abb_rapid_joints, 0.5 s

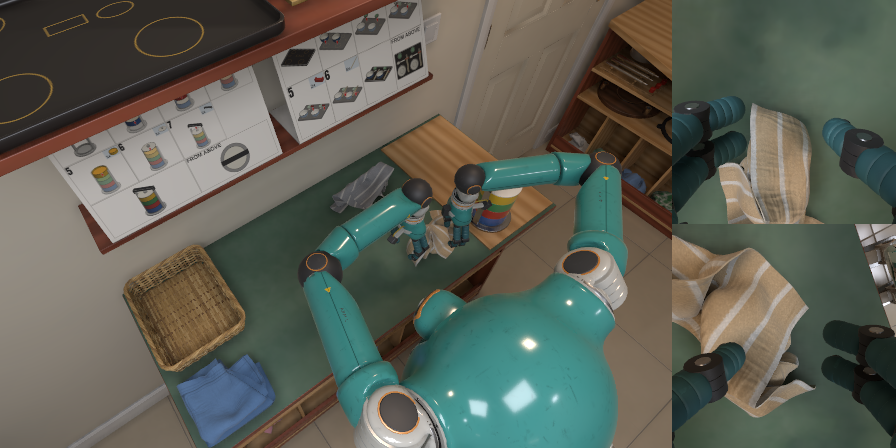R joints 61 74 -54 125 83 -89 -94, 364 -257 110, 0 -1 -100, -93 37 -1, 45, tips 0 -32 145, 12 30 146, -12 30 146. L joints 93 12 -71 80 -99 91 96, 398 -120 115, 0 0 -100, 99 17 0, 45, tips 0 32 146, 12 -30 146, -12 -30 146. Torso joints 479. Base. Camera -31 357 1148, 48 -29 -83, -55 -84 -3
T_ROB_R: MoveAbsJ [61.1,74.2,-53.5,125.5,83.2,-89.1,-94.1], vmax, fine, tool0;
T_ROB_R: g_MoveTo 44.8;
T_ROB_R: Set_thumb [0.0,-31.7,145.3];
T_ROB_R: Set_index [11.5,30.4,146.2];
T_ROB_R: Set_middle [-11.5,30.1,146.2];
T_ROB_L: MoveAbsJ [92.7,12.0,-71.1,80.4,-98.6,91.3,95.8], vmax, fine, tool0;
T_ROB_L: g_MoveTo 44.7;
T_ROB_L: Set_thumb [0.0,31.7,145.8];
T_ROB_L: Set_index [11.5,-30.4,146.5];
T_ROB_L: Set_middle [-11.5,-29.9,146.4];
Set_torso [479.1];
Set_base [0.0,0.0,0.0];

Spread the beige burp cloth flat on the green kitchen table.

T_ROB_R: MoveAbsJ [60.6,73.8,-53.9,125.1,82.4,-88.7,-93.7], vmax, fine, tool0;
T_ROB_R: g_MoveTo 44.9;
T_ROB_R: Set_thumb [0.0,-31.8,145.0];
T_ROB_R: Set_index [11.5,30.7,146.3];
T_ROB_R: Set_middle [-11.5,31.0,146.4];
T_ROB_L: MoveAbsJ [93.0,9.8,-71.5,77.8,-99.2,90.4,95.6], vmax, fine, tool0;
T_ROB_L: g_MoveTo 44.9;
T_ROB_L: Set_thumb [0.0,31.4,145.0];
T_ROB_L: Set_index [11.5,-30.7,146.5];
T_ROB_L: Set_middle [-11.5,-31.1,146.3];
Set_base [0.0,-0.1,0.0];
